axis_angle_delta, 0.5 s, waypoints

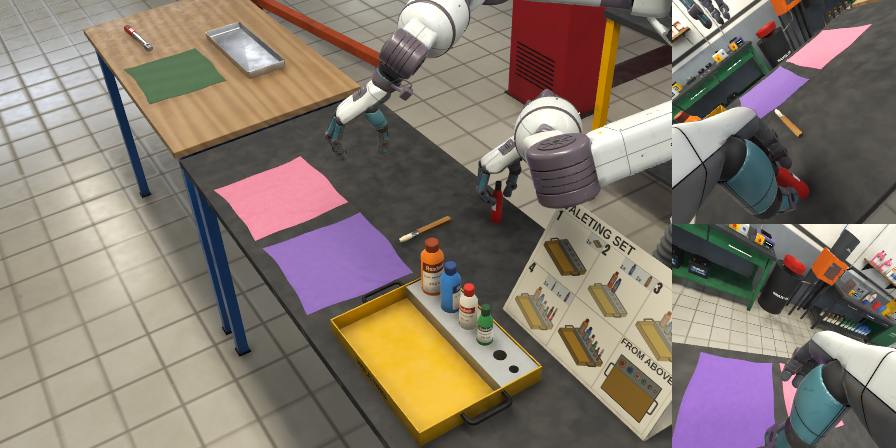R 829 -28 301, -5 -2 -100, 99 -9 -4, 69, tips 21 13 153, 30 102 155, 5 103 154. L 493 -83 88, -1 -1 -100, -98 -22 1, 26, tips 22 -32 153, 30 -79 155, 6 -79 154. Base. Camera 884 1460 1288, 1 -78 -63, -99 6 -9

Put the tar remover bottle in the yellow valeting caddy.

right position: 0.0 0.0 0.0; rotation: -0.74 -0.65 0.19 0.8; gripper: 6.9; thumb: 0.0 0.0 0.0; index: 0.0 0.0 0.0; middle: 0.0 0.0 0.0
left position: 0.0 0.0 0.0; gripper: 0.4; thumb: 0.0 -0.8 -0.1; index: 0.0 0.9 -0.1; middle: 0.0 0.7 0.0
base: 0.0 0.0 0.0
